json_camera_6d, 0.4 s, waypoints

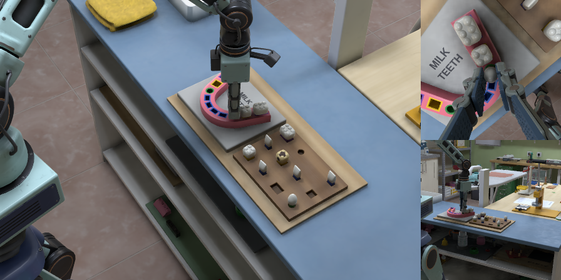R 53 -76 1599, 1 65 76, 2 76 -65, 18. Base. Camera 1239, -2 -65 -76
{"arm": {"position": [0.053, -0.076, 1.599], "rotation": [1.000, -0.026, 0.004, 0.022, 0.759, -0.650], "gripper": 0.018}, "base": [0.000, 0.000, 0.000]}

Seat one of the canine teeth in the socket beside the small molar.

{"arm": {"position": [0.054, -0.061, 1.616], "rotation": [1.000, -0.027, 0.003, 0.022, 0.760, -0.650], "gripper": 0.000}, "base": [0.000, 0.000, 0.000]}
